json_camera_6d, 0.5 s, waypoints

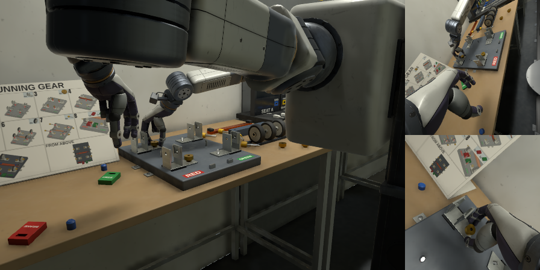R -165 24 1073, 2 96 26, -84 -13 53, 35, tips 14 22 124, 24 71 125, 6 71 125, -10 40 66, -21 39 59. L -163 2 649, 2 97 26, -13 26 -96, 54, tips 15 -12 124, 24 -82 126, 6 -81 126, -10 -41 66, -21 -39 59. Base. Camera 1164, -2 -97 -25
{"right": {"position": [-0.165, 0.024, 1.073], "rotation": [-0.543, 0.231, -0.807, -0.839, -0.129, 0.528], "gripper": 0.035, "thumb": [0.014, 0.022, 0.124], "index": [0.024, 0.071, 0.125], "middle": [0.006, 0.071, 0.125], "ring": [-0.010, 0.040, 0.066], "little": [-0.021, 0.039, 0.059]}, "left": {"position": [-0.163, 0.002, 0.649], "rotation": [0.992, 0.010, -0.128, -0.126, 0.259, -0.958], "gripper": 0.054, "thumb": [0.015, -0.012, 0.124], "index": [0.024, -0.082, 0.126], "middle": [0.006, -0.081, 0.126], "ring": [-0.010, -0.041, 0.066], "little": [-0.021, -0.039, 0.059]}, "base": [0.000, 0.000, 0.000]}

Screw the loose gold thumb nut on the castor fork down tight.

{"right": {"position": [-0.165, 0.025, 1.074], "rotation": [-0.545, 0.228, -0.807, -0.839, -0.130, 0.529], "gripper": 0.025, "thumb": [0.015, 0.026, 0.125], "index": [0.024, 0.066, 0.125], "middle": [0.006, 0.064, 0.125], "ring": [-0.010, 0.040, 0.066], "little": [-0.021, 0.039, 0.059]}, "left": {"position": [-0.163, 0.002, 0.649], "rotation": [0.992, 0.010, -0.128, -0.126, 0.258, -0.958], "gripper": 0.054, "thumb": [0.015, -0.012, 0.125], "index": [0.024, -0.082, 0.126], "middle": [0.006, -0.081, 0.126], "ring": [-0.010, -0.041, 0.065], "little": [-0.021, -0.039, 0.059]}, "base": [0.000, 0.000, 0.000]}
